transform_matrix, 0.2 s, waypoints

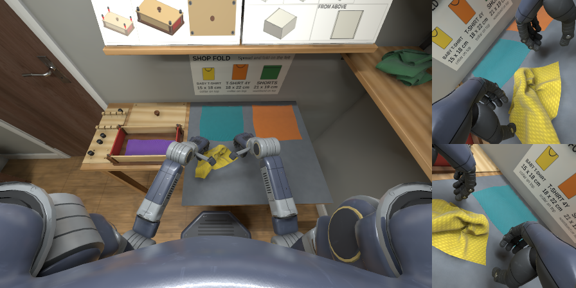R 441 -111 69, -1 0 -100, 94 34 -1, 40, tips 14 19 124, 21 74 125, 4 74 125, -12 75 122, -28 77 109. L 427 62 63, 1 0 -100, -93 36 -1, 40, tips 15 -19 124, 21 -74 125, 4 -74 125, -13 -75 122, -27 -77 109. Base. Head 0 60. Camera 99 0 724, 50 0 -87, 0 -100 0
right matrix: -0.342 0.939 -0.006 0.441 0.940 0.342 -0.004 -0.111 -0.002 -0.007 -1.000 0.069; gripper: 0.040; thumb: 0.014 0.019 0.124; index: 0.021 0.074 0.125; middle: 0.004 0.074 0.125; ring: -0.012 0.075 0.122; little: -0.028 0.077 0.109
left matrix: -0.365 -0.931 0.012 0.427 -0.931 0.365 -0.003 0.062 -0.002 -0.012 -1.000 0.063; gripper: 0.040; thumb: 0.015 -0.019 0.124; index: 0.021 -0.074 0.125; middle: 0.004 -0.074 0.125; ring: -0.013 -0.075 0.122; little: -0.027 -0.077 0.109
base: 0.000 0.000 0.000
head: 0.001 1.048

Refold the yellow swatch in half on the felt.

right matrix: -0.407 0.913 0.001 0.443 0.913 0.407 0.004 -0.095 0.003 0.003 -1.000 0.059; thumb: 0.015 0.019 0.124; middle: 0.004 0.075 0.125; ring: -0.013 0.075 0.122; little: -0.027 0.076 0.109
left matrix: -0.436 -0.900 0.019 0.435 -0.900 0.436 -0.013 0.061 0.003 -0.022 -1.000 0.052; ring: -0.012 -0.075 0.122; little: -0.028 -0.076 0.109
